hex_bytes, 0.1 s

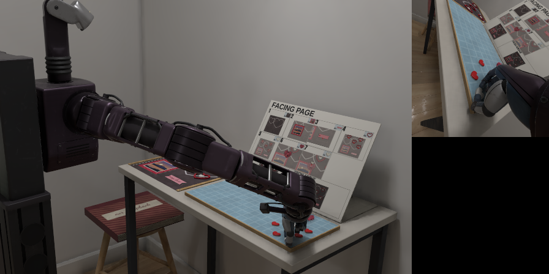R 213 554 999, 0 100 2, 12 -2 99, 8, tips 15 24 90, 15 53 92, 5 36 60, -8 34 53, -18 33 48. Base. Camera 564, 0 27 96, 100 -1 0

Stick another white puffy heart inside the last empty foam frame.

7FF8027F5800800800FFF8008008008008008008008008008018007EE7FA8007F1800800800
